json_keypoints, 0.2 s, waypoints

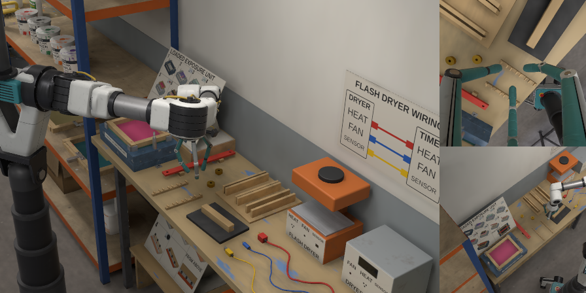R 317 -469 139, 7 -5 -100, -86 51 -8, 46, tips 0 -30 200, 25 15 199, -25 14 199. Base. Camera -1400 -1221 1331, 81 31 -50, 37 -93 1
{"arm": {"points": [309.2, -462.9, 258.1, 345.5, -485.5, 141.3, 289.1, -452.3, 135.8], "thumb": [0.0, -29.5, 199.7], "index": [25.4, 14.6, 199.3], "middle": [-25.2, 14.3, 199.1]}, "base": [0.0, 0.0, 0.000]}

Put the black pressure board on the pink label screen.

{"arm": {"points": [267.0, -528.7, 247.0, 298.4, -546.3, 127.9, 241.3, -513.3, 126.2], "thumb": [0.0, -29.6, 199.7], "index": [25.9, 15.5, 198.9], "middle": [-25.5, 14.4, 199.1]}, "base": [0.0, -0.6, 0.000]}
